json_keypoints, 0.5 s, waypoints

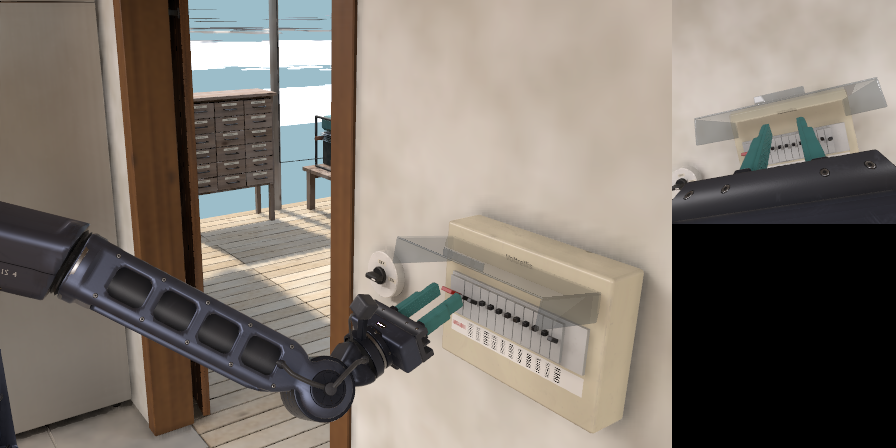R 711 -300 1444, 94 0 34, 0 -100 0, 35. Camera 71 -970 1841, 54 79 -30, 83 -56 1
{"arm": {"points": [598.3, -300.0, 1402.9, 711.2, -272.4, 1443.6, 711.1, -327.8, 1443.7]}}

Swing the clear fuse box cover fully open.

{"arm": {"points": [531.6, -299.9, 1390.9, 644.6, -235.3, 1431.8, 644.3, -365.2, 1431.8]}}
